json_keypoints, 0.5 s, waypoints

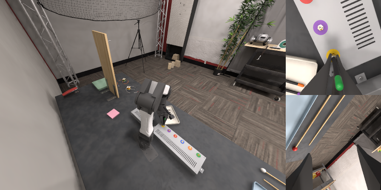R 363 -298 176, 74 4 -67, 37 81 46, 75. L 231 318 61, -14 -27 -95, -89 45 0, 8. Camera -112 70 656, 44 63 -64, 82 -57 0
{"right": {"points": [274.5, -303.3, 256.6, 345.7, -336.5, 154.2, 381.0, -259.9, 198.0]}, "left": {"points": [247.4, 350.6, 175.8, 218.7, 324.5, 61.4, 243.6, 311.8, 61.5]}}

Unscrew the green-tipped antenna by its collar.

{"right": {"points": [274.5, -303.0, 256.6, 345.6, -336.4, 154.2, 381.1, -259.9, 198.0]}, "left": {"points": [244.7, 350.2, 175.5, 210.6, 323.9, 61.4, 251.4, 307.8, 61.3]}}
